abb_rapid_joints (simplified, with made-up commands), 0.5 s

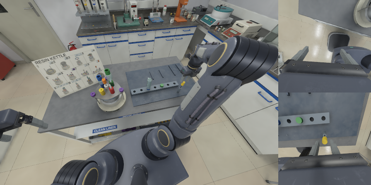R joints 1 11 -45 94 -7 64 -34, 338 -504 159, 0 0 -100, -13 -99 0, 36. L joints -22 -19 -20 106 -26 93 2, 271 340 286, 0 0 -100, 0 -100 0, 110. Torso joints 485. Base. Head -22 55. Camera 38 -27 658, 53 -21 -82, -37 -93 0
T_ROB_R: MoveAbsJ [1.1,11.4,-44.5,93.5,-7.0,64.2,-34.4], v10, fine, tool0;
T_ROB_R: g_MoveTo 36.1;
T_ROB_L: MoveAbsJ [-21.9,-18.8,-19.9,105.5,-26.4,93.1,1.8], v10, fine, tool0;
T_ROB_L: g_MoveTo 110.0;
Set_torso [485.4];
Set_base [0.0,0.0,0.0];
Set_head [-22.0,55.0];

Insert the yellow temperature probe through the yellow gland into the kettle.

T_ROB_R: MoveAbsJ [3.5,14.0,-44.1,96.1,-4.8,59.1,-36.1], v60, fine, tool0;
Set_base [0.1,0.2,0.0];
